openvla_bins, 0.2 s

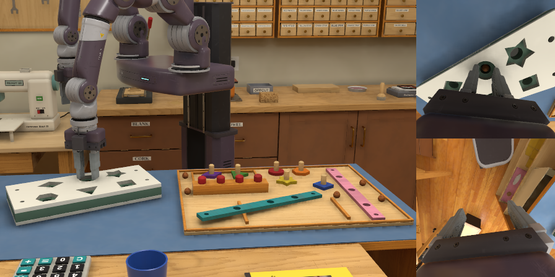R -462 -120 1663, 0 96 27, 60 22 -77, 94. L -320 93 1311, 0 96 28, 98 5 -19, 31. Base. Camera 501, 0 -96 -27

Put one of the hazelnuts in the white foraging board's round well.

128 128 128 128 128 128 255 128 128 128 128 128 128 106 128 128 128
